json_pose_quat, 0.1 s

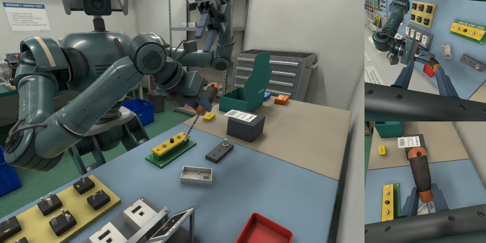R 493 -1 220, 14 71 -69, 98 0 21, 28. L 423 94 373, 14 -68 -72, -2 72 -69, 46. Base. Camera 775 -405 413, -59 68 -43, 76 65 -1
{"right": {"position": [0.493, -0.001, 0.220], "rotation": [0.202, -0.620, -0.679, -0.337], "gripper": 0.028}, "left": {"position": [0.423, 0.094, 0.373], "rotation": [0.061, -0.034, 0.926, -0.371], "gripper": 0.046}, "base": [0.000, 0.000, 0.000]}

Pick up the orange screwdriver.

{"right": {"position": [0.460, 0.007, 0.260], "rotation": [0.249, -0.593, -0.663, -0.384], "gripper": 0.000}, "left": {"position": [0.424, 0.094, 0.373]}}
